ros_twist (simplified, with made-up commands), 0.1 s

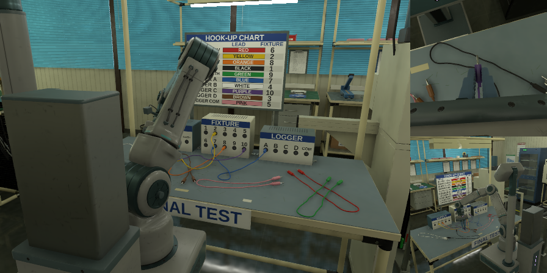R 451 163 94, -48 13 -87, 24 97 2, 10. Base. Camera -499 -311 466, 93 26 -28, 27 -96 0

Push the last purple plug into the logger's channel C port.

twist: {linear: {x: 0.115, y: -0.223, z: -0.001}, angular: {x: -0.03, y: 0.01, z: -1.33}}
gripper: {position: 0.000}
cmd_vel: {linear: {x: 0.000, y: 0.000}, angular: {z: 0.00}}
